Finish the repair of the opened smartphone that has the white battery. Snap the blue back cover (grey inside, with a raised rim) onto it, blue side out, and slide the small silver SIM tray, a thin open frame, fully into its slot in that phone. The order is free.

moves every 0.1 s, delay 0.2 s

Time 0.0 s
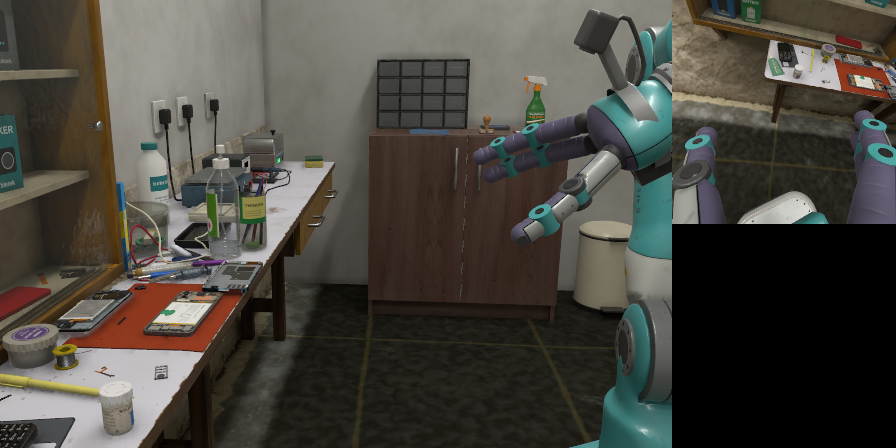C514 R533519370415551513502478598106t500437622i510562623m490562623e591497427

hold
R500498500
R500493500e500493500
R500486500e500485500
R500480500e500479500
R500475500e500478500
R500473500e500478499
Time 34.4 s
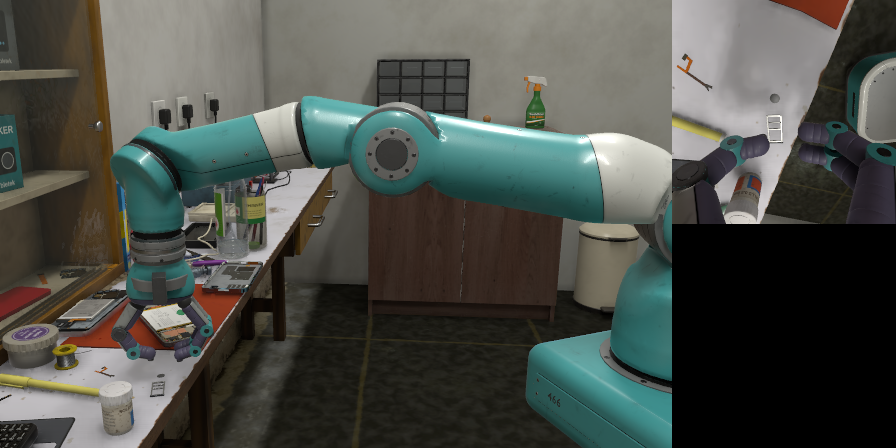C514 R449579421498600500597501523020t500482608i510517609m490517609e515516411

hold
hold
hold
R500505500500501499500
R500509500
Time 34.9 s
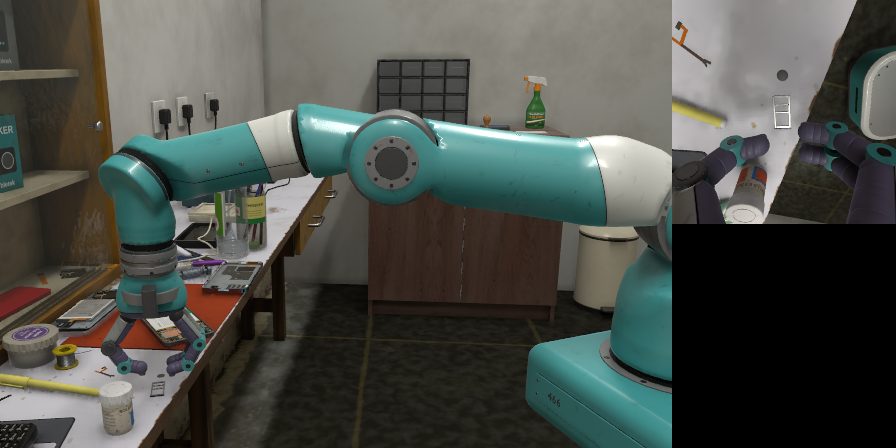C514 R449580417499600500597501522020t500482608i510517609m490517609e514517409

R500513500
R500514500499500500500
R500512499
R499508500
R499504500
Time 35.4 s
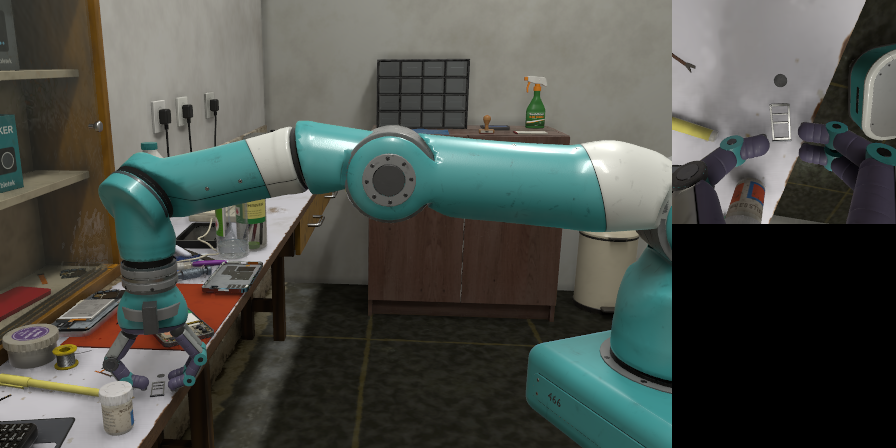C514 R449586417500600500598500521020t500482608i510517609m490517609e514521409

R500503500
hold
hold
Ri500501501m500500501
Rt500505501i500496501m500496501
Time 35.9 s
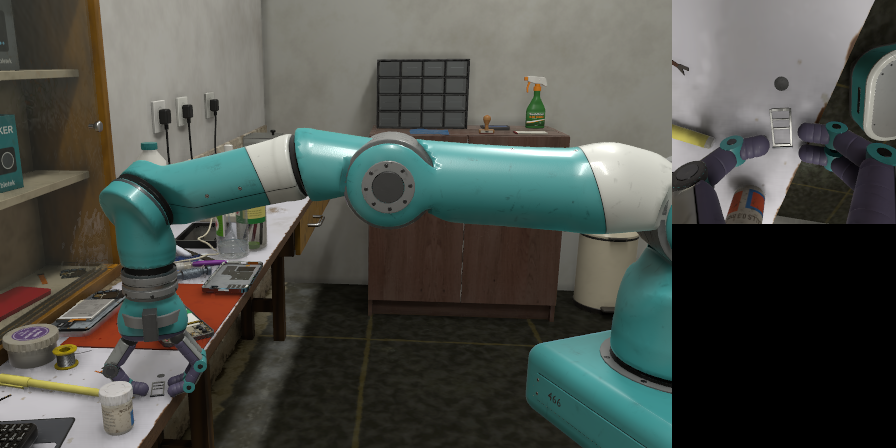C514 R448587417500600500598500522020t500482608i510516609m490517609e514523409

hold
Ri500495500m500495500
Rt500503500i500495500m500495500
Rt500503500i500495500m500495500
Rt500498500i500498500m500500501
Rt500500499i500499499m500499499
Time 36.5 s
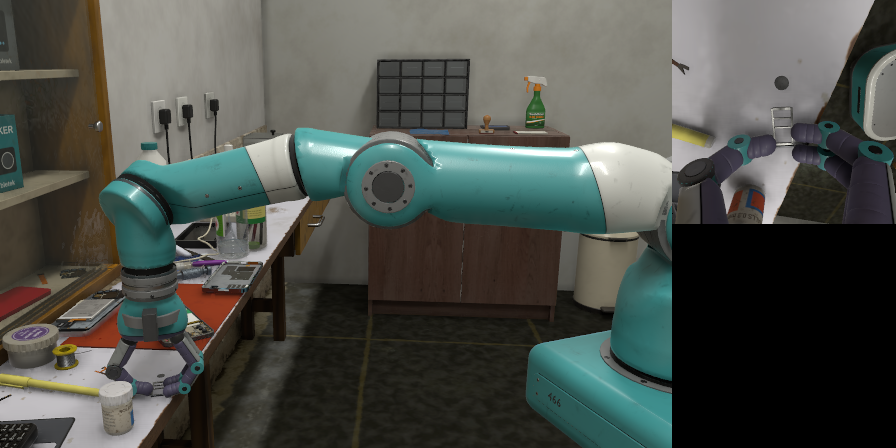C514 R448587416500600500598500521010t500487608i510512609m490512609e514523409

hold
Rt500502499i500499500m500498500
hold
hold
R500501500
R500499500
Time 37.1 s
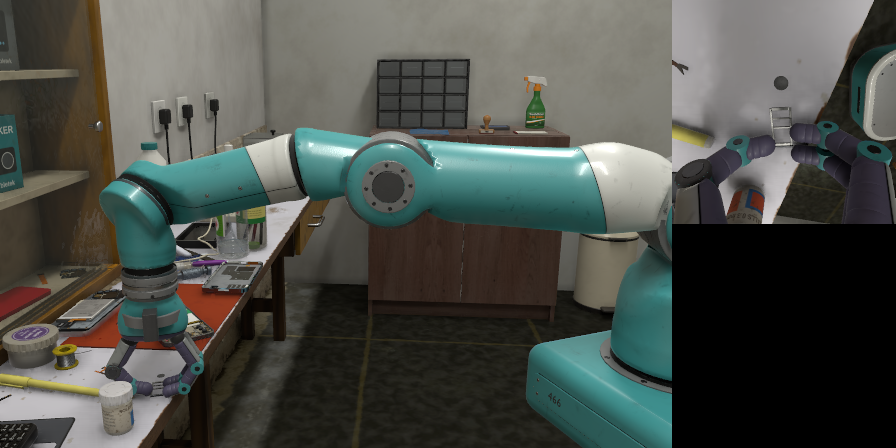C514 R449587417500600500598500521010t500486608i510511609m490511609e514523409

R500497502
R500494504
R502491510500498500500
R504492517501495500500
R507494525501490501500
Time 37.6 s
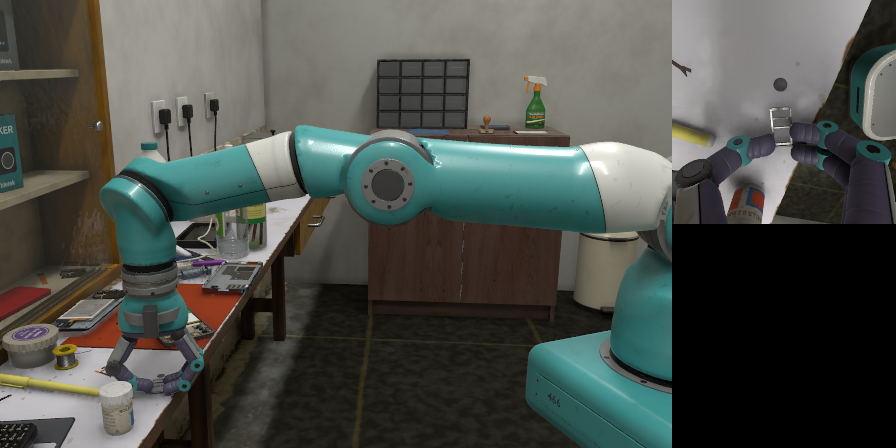C514 R449586417500600500598500522010t500486608i510511609m490511610e514522409

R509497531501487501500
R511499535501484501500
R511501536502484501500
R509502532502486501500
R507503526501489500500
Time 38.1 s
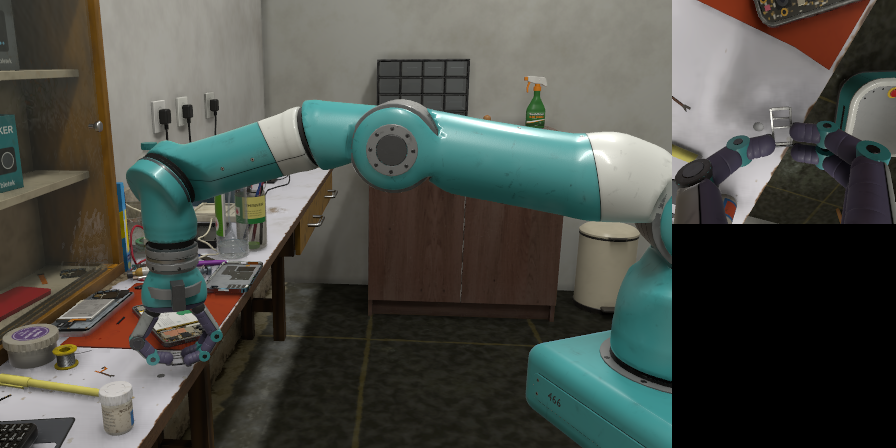C514 R452583430499600501592501539010t500486608i510511609m490511610e516514416

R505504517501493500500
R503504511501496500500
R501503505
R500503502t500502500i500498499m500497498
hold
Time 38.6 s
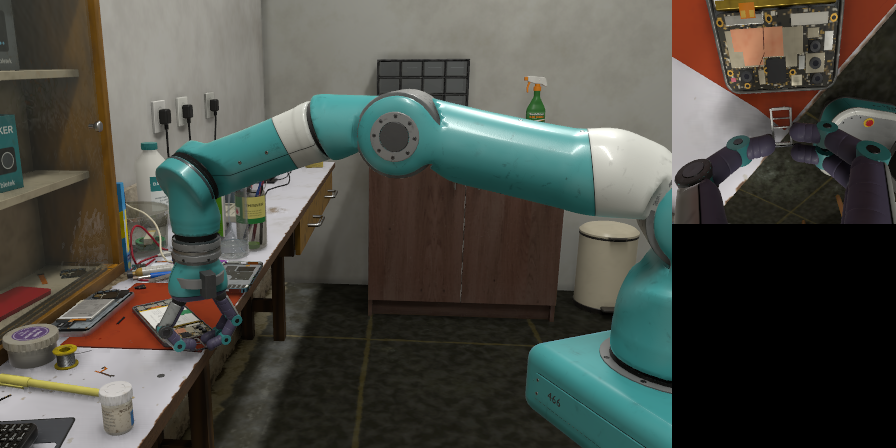C514 R456585442497600502584501555010t500486608i510511609m490511610e518513422

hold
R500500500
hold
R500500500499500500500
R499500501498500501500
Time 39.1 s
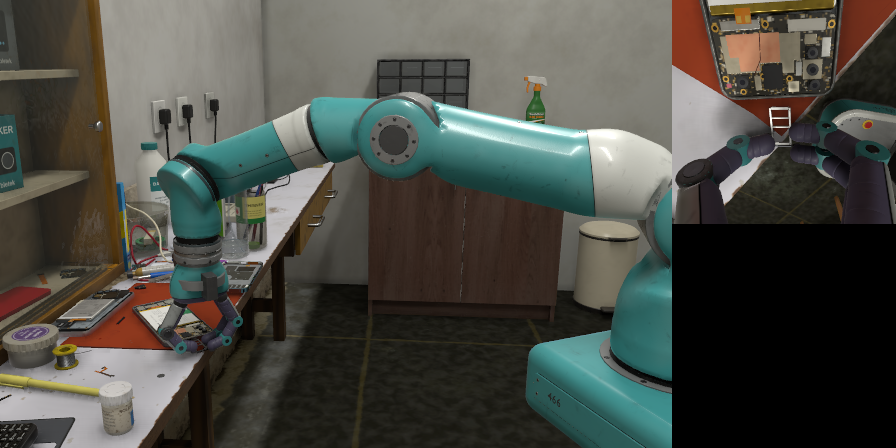C514 R456586443498600503584501555010t500486609i510510609m490511609e518513422

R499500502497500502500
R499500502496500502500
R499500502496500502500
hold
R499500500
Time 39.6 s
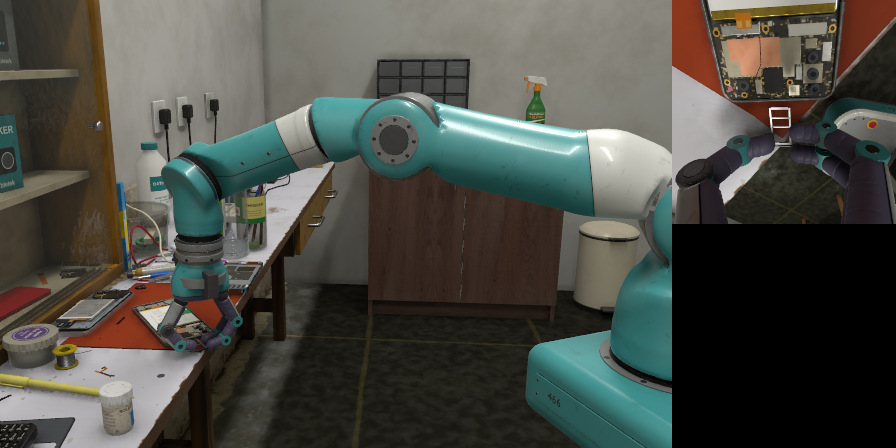C514 R455586443496600499584505555010t500486609i510510609m490511609e518514424

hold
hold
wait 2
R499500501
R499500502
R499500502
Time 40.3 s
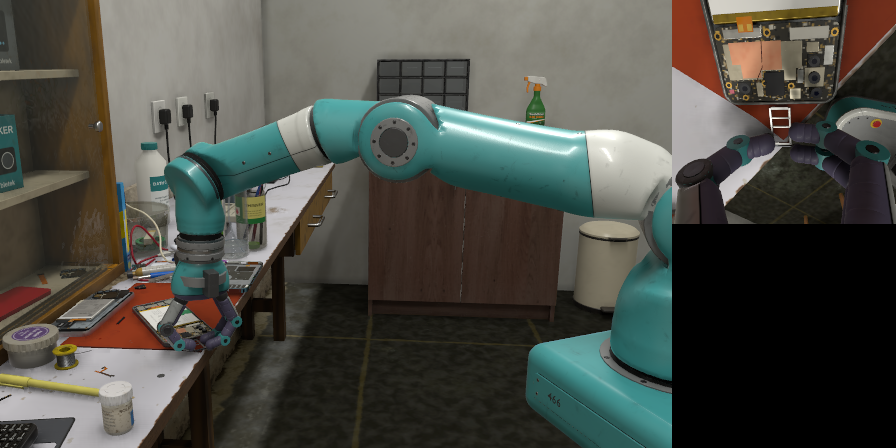C514 R455586444495600497583506555010t500486609i510510609m490511609e518514424

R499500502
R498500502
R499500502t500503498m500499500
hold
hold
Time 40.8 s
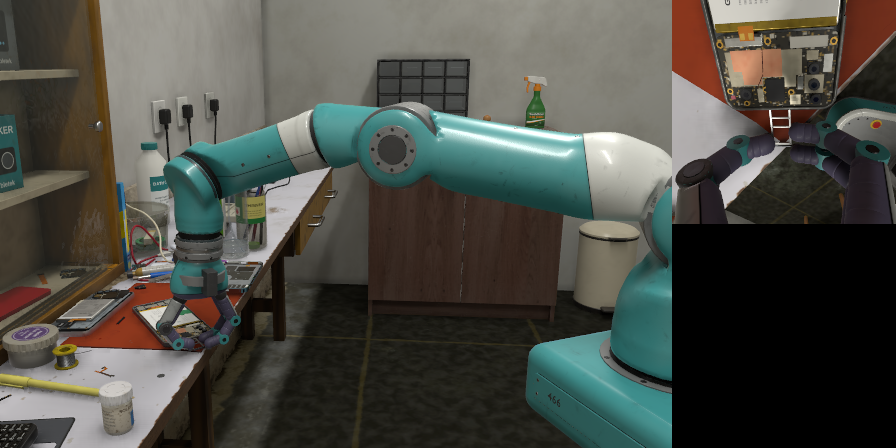C514 R454586445494600497583507555010t500486609i510510609m490511609e518517425

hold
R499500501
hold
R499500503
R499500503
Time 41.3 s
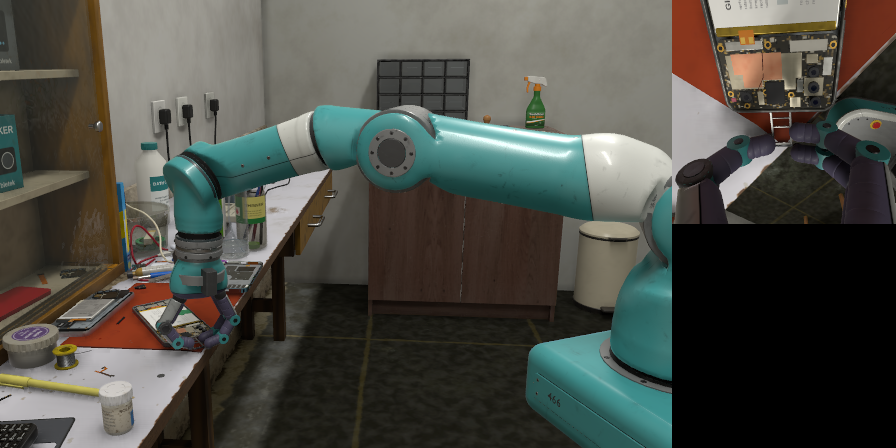C514 R454586445495600497583506555010t500486609i510511609m490511609e518517425

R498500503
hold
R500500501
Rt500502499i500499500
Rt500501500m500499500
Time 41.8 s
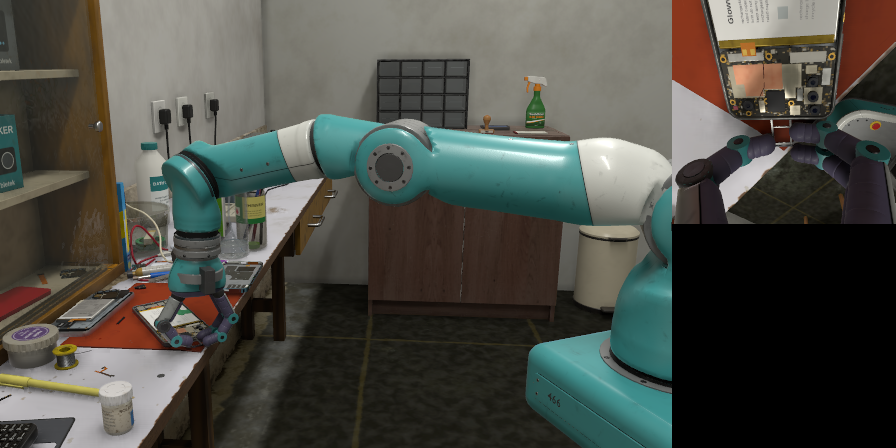C514 R453586446494600497583507555010t500486609i510511609m490511609e518521426

Rt500499500i500501500m500501500
Rt500497500i500502500m500502500
Rt500496500i500504500m500504500
Rt500497500i500504500m500504500
Rt500499500
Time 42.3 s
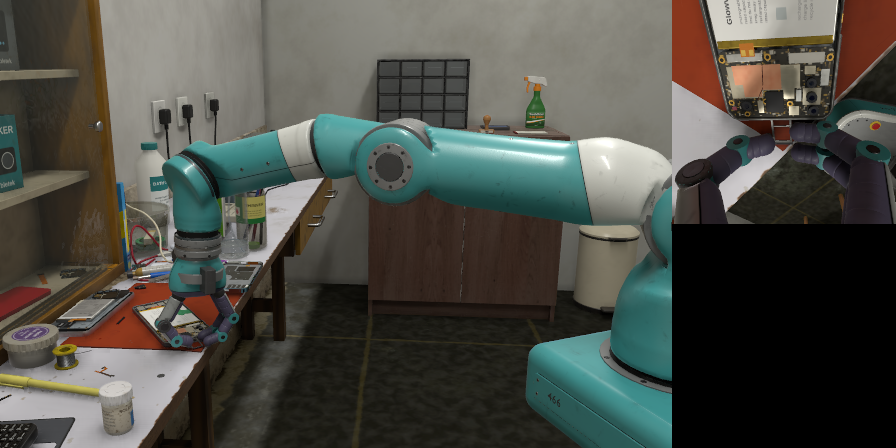C514 R453586446494600497583506555011t500486609i510511609m490512610e518521426

Ri500502500
R499499500t500498500i500504500m500503500
R499496500500499500500m500503500
R500493500500497500500t500497500i500503500m500503500
R500491500502491500500t500497500i500503500m500503500
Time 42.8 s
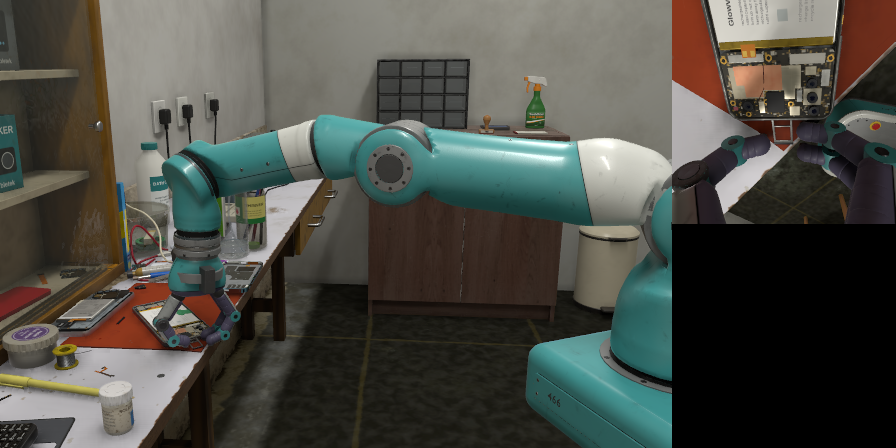C514 R453585446494600497583507555018t500483609i510516609m490516610e518521426

R500491501504483501500t500497500i500503500m500503500
R499493501506474501500t500497500i500503500m500503500
R499494501507467501500i500503500m500503500
R499496501507464500500t500498500
R499497501508464499500t500497500i500503500m500503500
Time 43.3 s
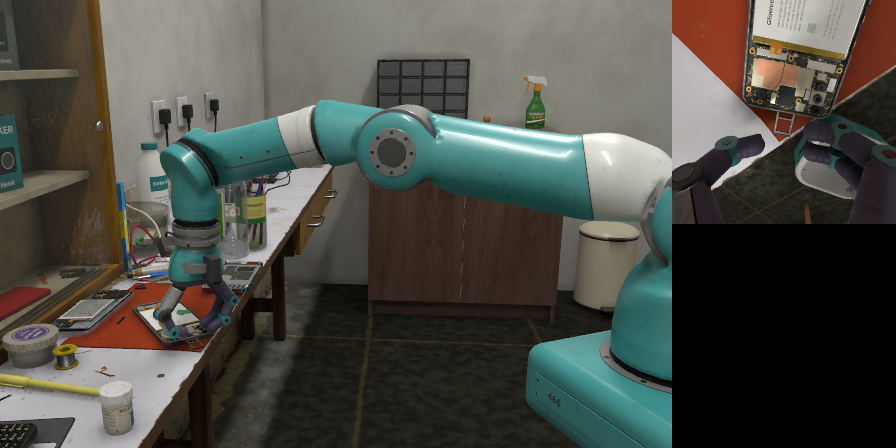C514 R453581447494600501564503577028t500478608i510521610m490521610e518517425

R499499501508464499500
R498500501508464499500t500497500i500503500m500503500
R498501502507464498500
R499503502508464497500t500498500i500502500m500502500
R499505502508464497500
